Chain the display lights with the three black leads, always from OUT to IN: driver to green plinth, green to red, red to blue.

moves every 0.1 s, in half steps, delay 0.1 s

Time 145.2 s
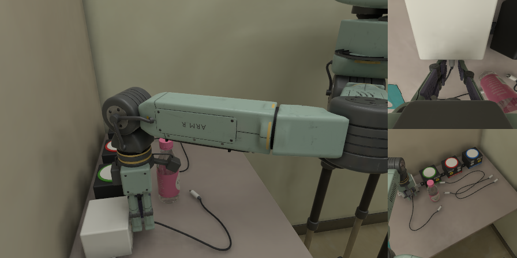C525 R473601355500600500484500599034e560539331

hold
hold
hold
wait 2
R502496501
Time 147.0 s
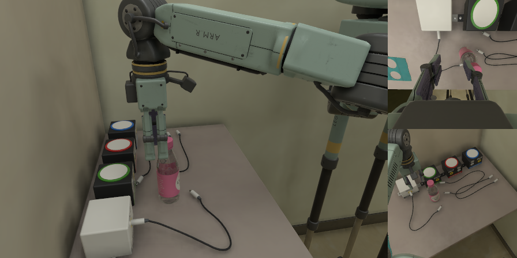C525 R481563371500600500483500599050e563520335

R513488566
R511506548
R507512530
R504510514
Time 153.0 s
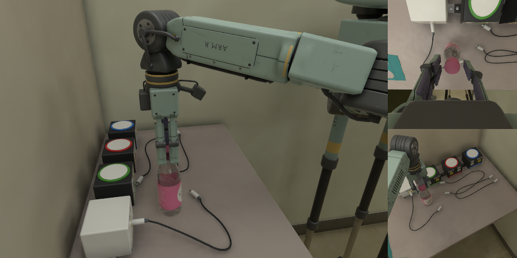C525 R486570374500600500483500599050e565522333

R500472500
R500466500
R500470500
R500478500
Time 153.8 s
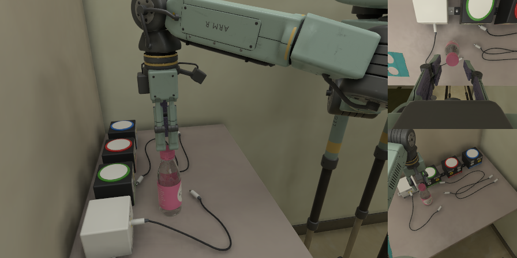C525 R486562374500600500483500599050e565518335

R526500505500510500500
R545506509500518500500
R560518516500526500500
R562540521500534500500
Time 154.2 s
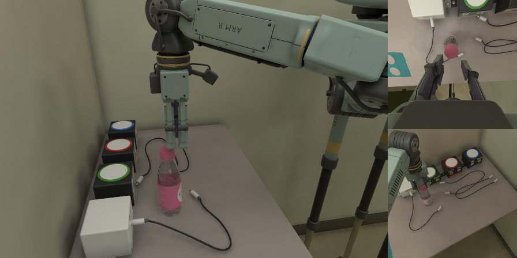C525 R493563375500600500493500600039e569519332

R561562525501540498500e534534474
R548582527501544498500e520542479
R529592527500544500500
R511598523501546498500
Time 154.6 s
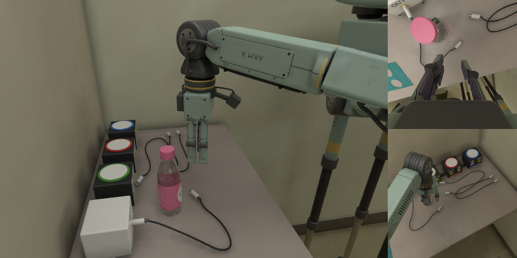C525 R505578381500600500524500597039e576526327

R498594518501544498500
R491586514500536500500
R489566507500526500500
R492544504500516500500
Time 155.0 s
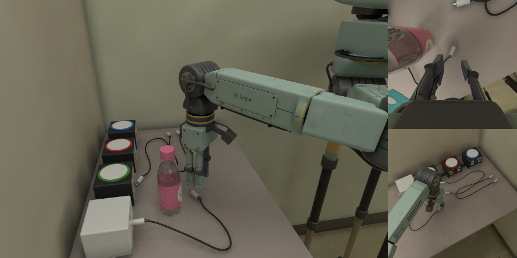C525 R504597385500600500551500586039e573538325

R496524501500508500500
R500510500
hold
hold
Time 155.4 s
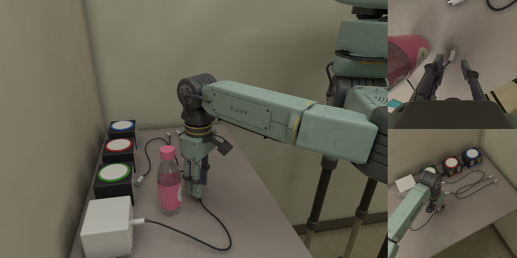C525 R504602385500600500556500583039e571542325

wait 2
R500508500
R500516500
R500526500
R500532500
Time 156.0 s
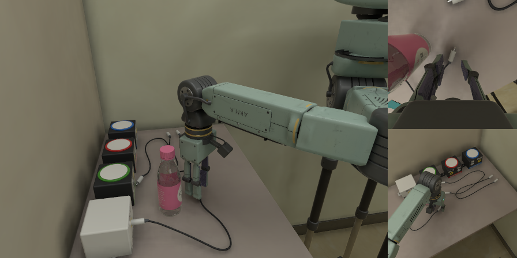C525 R504604385500600500556500583039e571543325

R500526500
R500516500
hold
R500504500
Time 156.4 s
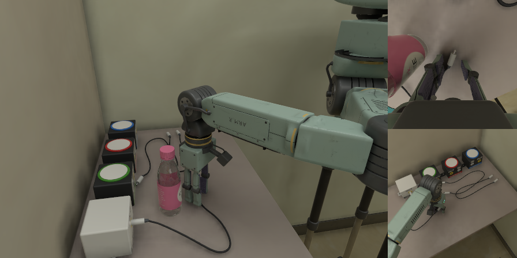C525 R504609385500600500556500583039e571545325

hold
hold
R500504500502498501500
hold
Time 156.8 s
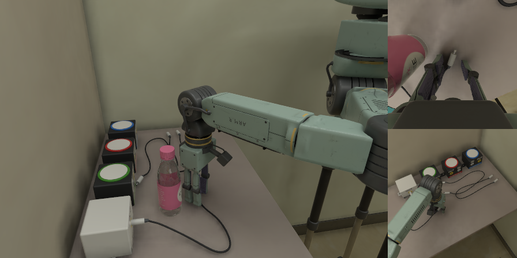C525 R504609385500600499556500583039e571545325

hold
R500504500500500500460
hold
hold
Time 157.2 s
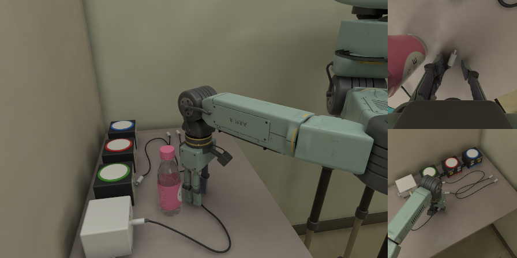C525 R504609385500600499556501583037e571545325

R502504501
hold
hold
hold
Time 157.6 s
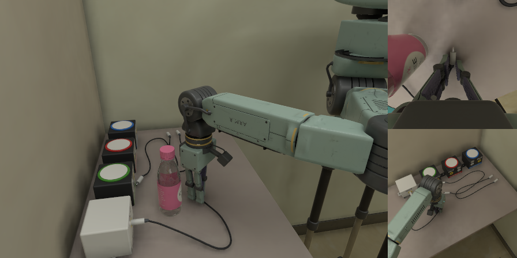C525 R504609385500600499556501583012e571545325

hold
hold
hold
R500496500
R499486502
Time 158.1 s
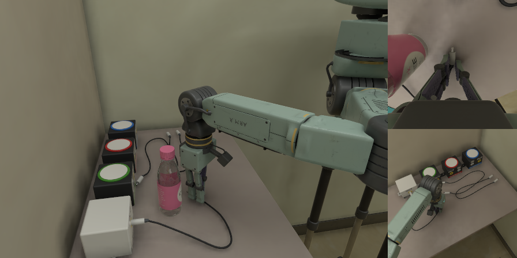C525 R504609385500600499556501583011e571545325

R493474508499494502500
R484464516495484502500
R468458527488470504500
R450458536483458507500
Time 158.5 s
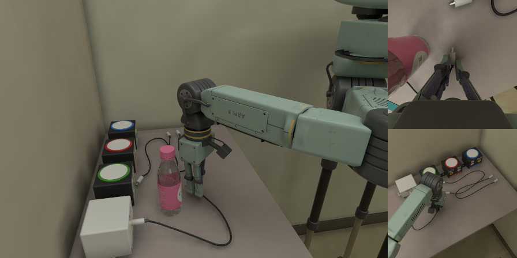C525 R501603387499600497548503587011e566539328

R430466531478448507500
R420478519477442507500
R418492498475442506500
R429506480478450503500
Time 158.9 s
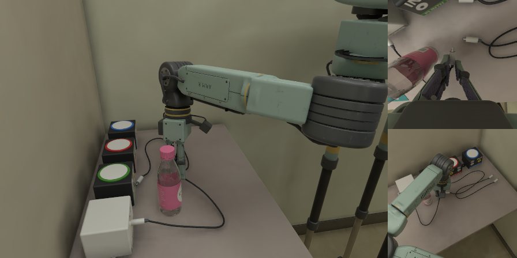C525 R488597393498598482515518597011e551532338

R446514471485464501500
R463520473489476501500
R481520481494488500500
R490514492497496501500
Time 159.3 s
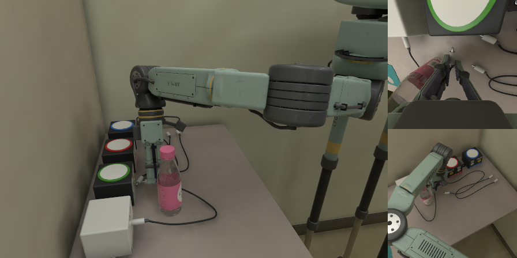C525 R475599387505595470486531594011e540532348

hold
hold
R500500500500500500500
hold
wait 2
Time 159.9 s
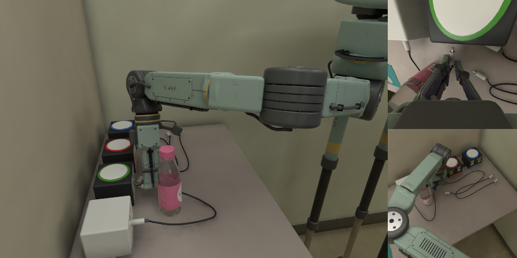C525 R474601387505595469485531594011e540532349

R494500498500498500500
R489500496
R487502495
R486500497
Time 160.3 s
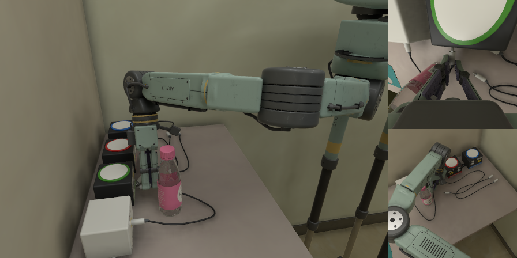C525 R472601386506595469484531594011e539532349

R488500498
R490500499
R488500498
R486500497
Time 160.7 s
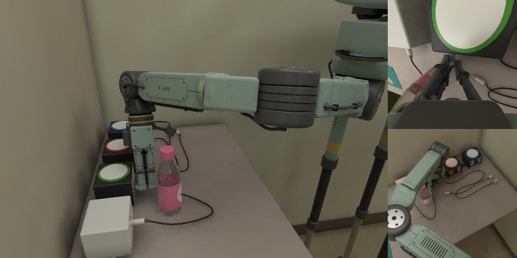C525 R470601386506595469484532593011e538533350

R486500497499500502500
R486500497
R486500497499500504500
R484500497
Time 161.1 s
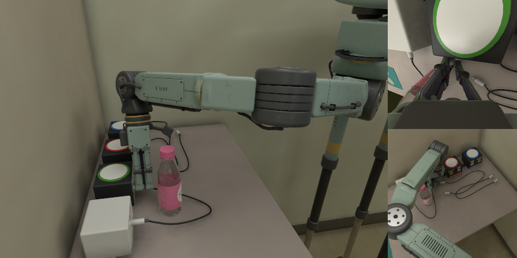C525 R469601386506595469484532593011e537533351

hold
hold
R494500500
R500500500501502503500
R502500501
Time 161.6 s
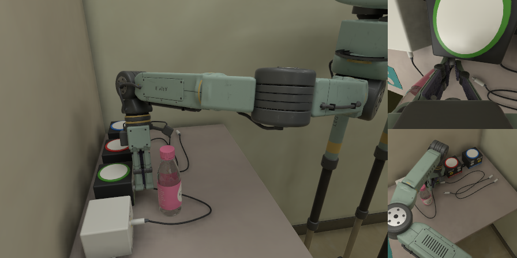C525 R469601386506595469483532593011e537533351

hold
hold
R499500502500500500513
hold
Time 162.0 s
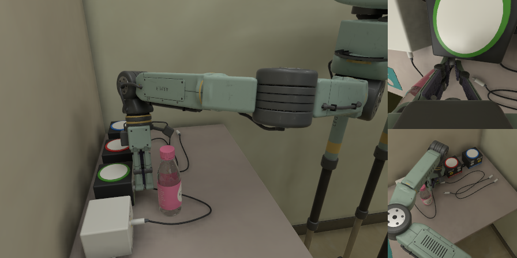C525 R469601386505595469484531594011e538533351

hold
R500498500
R503492499
R506486500500498500500
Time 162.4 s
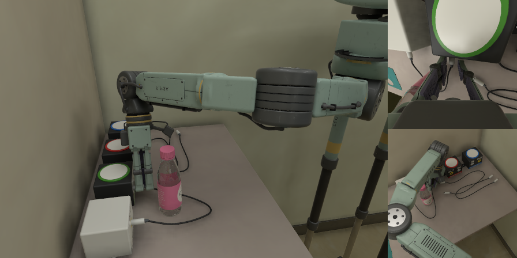C525 R469600386505595469484531594024e538532351

R512476508502492501500
R515470518504482501500
R512474532509464503500
R508482545515448505500
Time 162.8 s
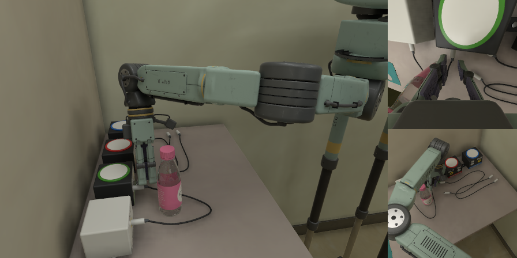C525 R472595389507596472473529592024e538530351

R498494554518432508500
R488506561519418513500
R476518553518416517500
R467524542515418518500
